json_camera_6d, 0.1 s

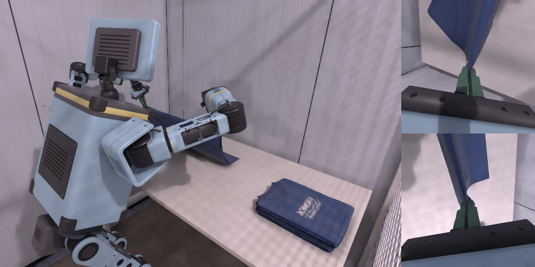R 90 -16 1288, 21 77 61, 63 -58 52, 4. L -380 -196 1664, 20 77 61, -64 57 -51, 4. Base. Camera 1560, 2 -91 -41
{"right": {"position": [0.090, -0.016, 1.288], "rotation": [-0.751, -0.274, 0.600, 0.627, -0.581, 0.519], "gripper": 0.004}, "left": {"position": [-0.380, -0.196, 1.664], "rotation": [0.743, 0.292, -0.602, -0.640, 0.574, -0.511], "gripper": 0.004}, "base": [0.000, 0.000, 0.000]}

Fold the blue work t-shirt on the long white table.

{"right": {"position": [0.076, 0.004, 1.280], "rotation": [-0.751, -0.272, 0.602, 0.623, -0.593, 0.510], "gripper": 0.000}, "left": {"position": [-0.394, -0.176, 1.655], "rotation": [0.744, 0.289, -0.603, -0.636, 0.586, -0.503], "gripper": 0.006}, "base": [0.000, 0.000, 0.000]}
